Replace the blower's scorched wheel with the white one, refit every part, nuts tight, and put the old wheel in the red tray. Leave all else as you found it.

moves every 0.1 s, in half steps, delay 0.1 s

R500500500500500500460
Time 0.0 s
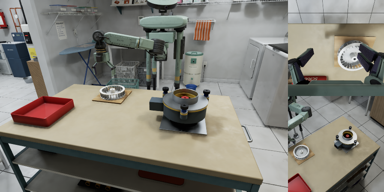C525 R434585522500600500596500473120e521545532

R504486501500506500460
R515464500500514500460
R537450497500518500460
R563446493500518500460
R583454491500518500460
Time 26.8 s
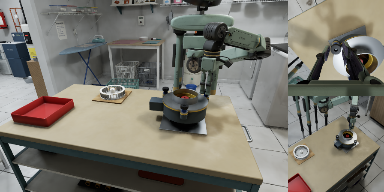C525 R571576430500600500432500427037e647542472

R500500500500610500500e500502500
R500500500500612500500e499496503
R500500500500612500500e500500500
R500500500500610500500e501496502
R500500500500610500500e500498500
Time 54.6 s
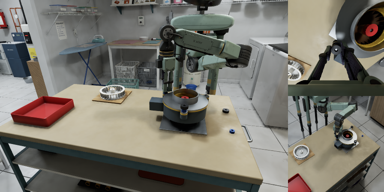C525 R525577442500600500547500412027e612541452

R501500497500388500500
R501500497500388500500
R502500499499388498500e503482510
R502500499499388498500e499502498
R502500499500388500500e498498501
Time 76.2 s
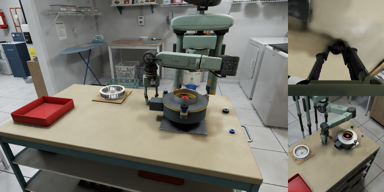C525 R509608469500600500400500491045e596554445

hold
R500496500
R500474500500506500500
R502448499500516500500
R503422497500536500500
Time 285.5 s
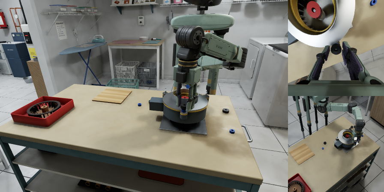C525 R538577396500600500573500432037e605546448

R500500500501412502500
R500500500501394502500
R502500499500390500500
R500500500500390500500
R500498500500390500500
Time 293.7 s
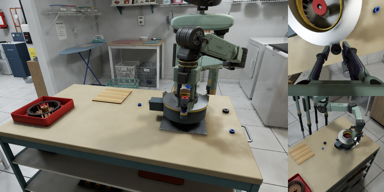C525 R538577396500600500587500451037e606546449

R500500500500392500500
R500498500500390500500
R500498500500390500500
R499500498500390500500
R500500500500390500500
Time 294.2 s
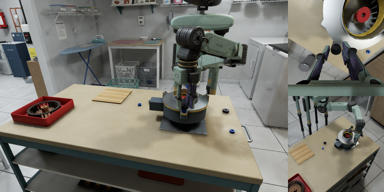C525 R538577396500600500587500549037e606543450

R500500500500392500500
R500500500500390500500
R500500500500392500500
R500500500500390500500
R500500500500392500500e502476512
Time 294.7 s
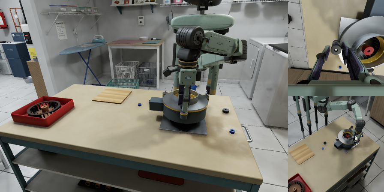C525 R538577396500600500502500600037e606539451

R502500499500394500500
R500500500500392500500
R500500500500390500500e501492504
R500500500500390500500e502502499
R500500500500390500500
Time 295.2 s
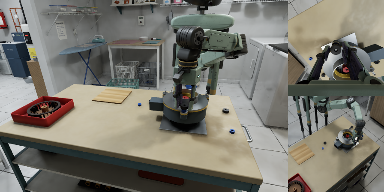C525 R538577396500600500410500544037e606534453

R500500500500390500500e501496502
R500498500500392500500e502504499
R500500500500392500500
R500500500500392500500e500502500
R500500500500392500500e501506497
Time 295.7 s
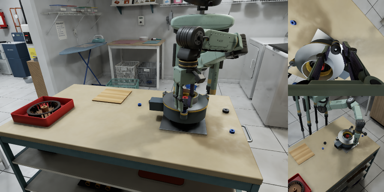C525 R538577396500600500416500445037e606533454

R500502500500390500500
R500500500500390500500e499504498
R500498500500416500500
R500500500502458499500
R500500500
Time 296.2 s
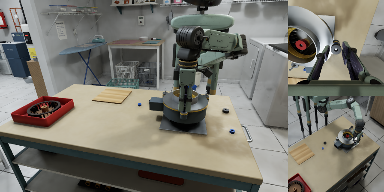C525 R538577396500600500486500401037e606534454

hold
hold
hold
R500500500500500500480
hold
hold
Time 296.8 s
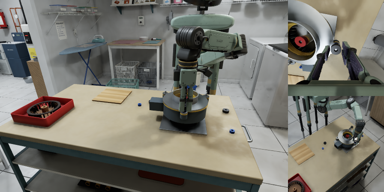C525 R538577396500600500491500400034e606534454

hold
hold
hold
hold
hold
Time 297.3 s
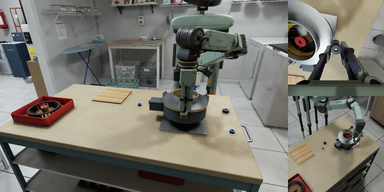C525 R538577396500600500491500400027e606534454

R500500500500508500500
R500500500500546500500
R500500500500586500500
R500500500501606502500
R500500500501610502500
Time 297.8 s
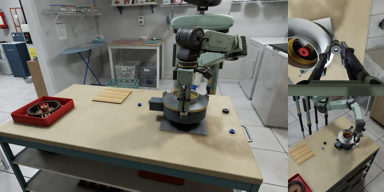C525 R538577396500600500450500413027e606535453

R500500500498610501500
R500500500498612501500
R500500500500610500500
R500500500501608502500
R500500500501610502500
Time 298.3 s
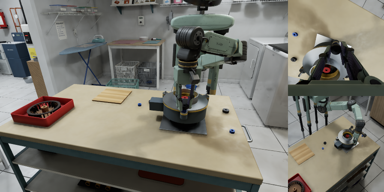C525 R538577396500600500400500499027e606540451

R500500500501612502500
R500500500501612502500
R500500500501608502500
R500500500501608502500
R500500500501610502500
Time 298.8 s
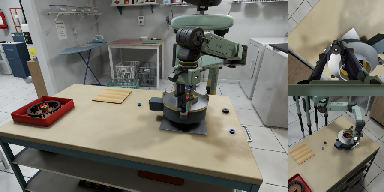C525 R538577396500600500448500585027e606544449

R500500500501610502500e503496501
R500500500501610502500
R500500500500608500500
R500498500500608500500
R500498500500610500500e500496500
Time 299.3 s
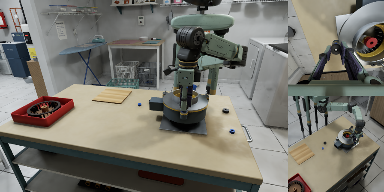C525 R538577396500600500547500588027e606545449

R500500500500608500500e501488504
R500500500500610500500
R500500500500610500500
R500498500500610500500
R500498500500610500500
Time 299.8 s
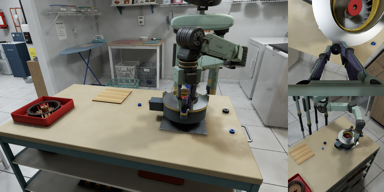C525 R538577396500600500600500505027e606545449

R500498500500610500500
R500498500500604500500
R500500500500566500500
R501500502500526500500
hold
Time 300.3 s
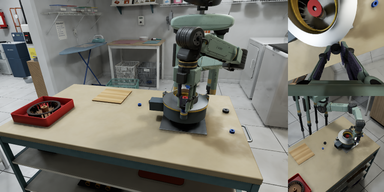C525 R538577396500600500575500433027e605547448

hold
R501500502500506500518
hold
hold
hold
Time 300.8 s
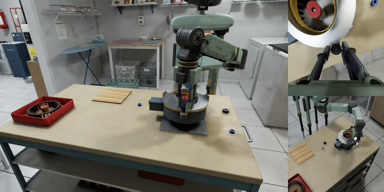C525 R538577396500600500573500431041e606547448

R499500498500500500500
hold
R500488500500498500500
R499468503500496500500
R488460521500488500500
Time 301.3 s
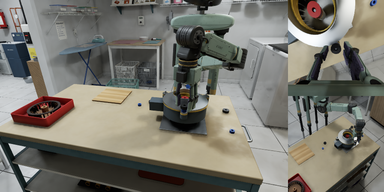C525 R538575396500600500573500432045e605547448

R469470547500474500500
R451482572500466500500
R442492585500462500500
R439498588500462500500
R436500591503464501500
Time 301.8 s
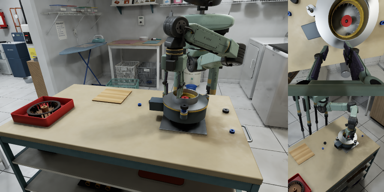C525 R527569413500600499589500455045e603542449

R436500591503464501500
R436500593500462500500
R436504593500462500500
R438512590503462501500
R440524585503462501500
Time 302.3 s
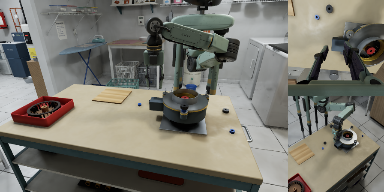C525 R508571440500600499600500492045e594537451

R442534583503462501500
R446550577503462501500
R452568569500462500500
R464582553500464500500
R474594537501464502500e478544484
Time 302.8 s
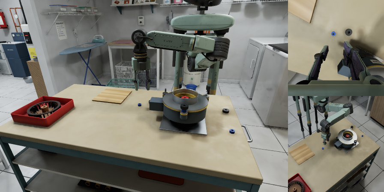C525 R495584459501600499597500524045e585536451

R482590524501462502500e485554479
R491578511503462501500e494536487
R497552505503472501500e500518494
R500520500500486500500e503508497
R500504500
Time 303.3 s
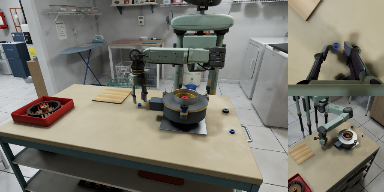C525 R492603463500600500586500552045e581545448

hold
hold
R500510500
R500522500
R500524500
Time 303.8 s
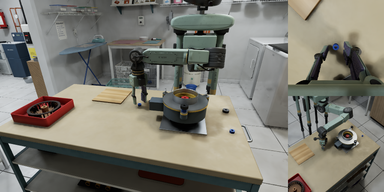C525 R492605463500600500585500552045e581546447

R499518498
R499508498
R500502500
R500500500501500502463
hold
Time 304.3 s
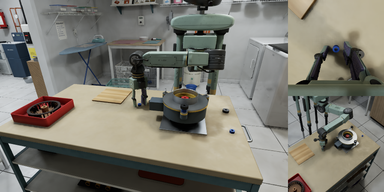C525 R492608463500600500585500552045e581547447

R500500500500500500500
hold
hold
hold
hold
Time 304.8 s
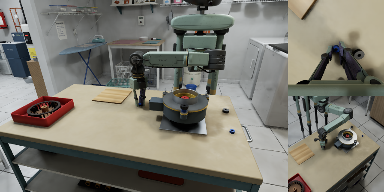C525 R492608463500600500585500552018e581547447

hold
hold
hold
hold
hold
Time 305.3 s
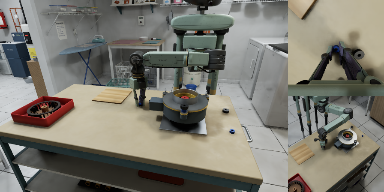C525 R492608463500600500585500552017e581547447

R502474499500484500500
R504444499500464500500
R511416495500452500500
R519404488500444500500e516470510
R535402477500440500500e528474508
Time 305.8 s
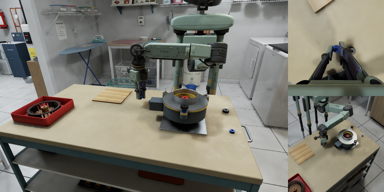C525 R494591462499600500563501578017e584540449

R550412466501440497500
R566426457501440497500
R577446451500440500500e571484512
R585466444500440500500e577508506
R589482441499440498500e576506510
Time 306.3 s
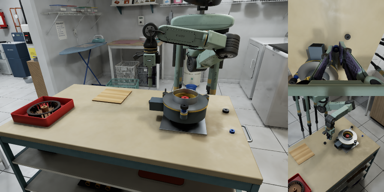C525 R510574452499600500516500599017e597533452

R577492451501440497500
R558498463499444498500
R531502480499464498500
R508500493
hold
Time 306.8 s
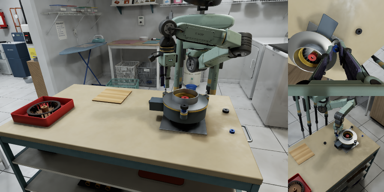C525 R526572442500600500472500596017e612533456

hold
R500510500
R500518500
R499520498
R499518498
